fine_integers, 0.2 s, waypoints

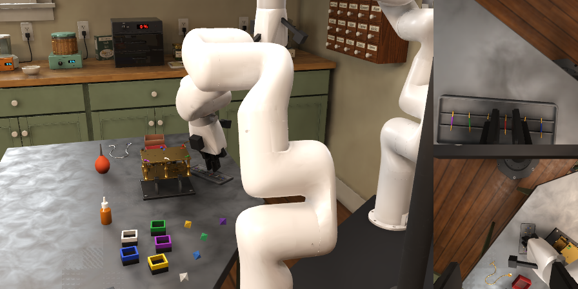R 372 -124 338, 0 0 -100, 0 100 0, 89. L 505 -37 45, 1 -28 -96, -100 -4 0, 13. Camera -314 905 561, 61 -71 -35, -76 -65 -1
37151,-12355,33816,4,-31414,-5,8900,50521,-3715,4533,21055,-20307,3062,1345

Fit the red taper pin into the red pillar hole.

37160,-12363,33813,2,-31414,-3,8900,50528,-3649,3836,20960,-20393,3049,1345
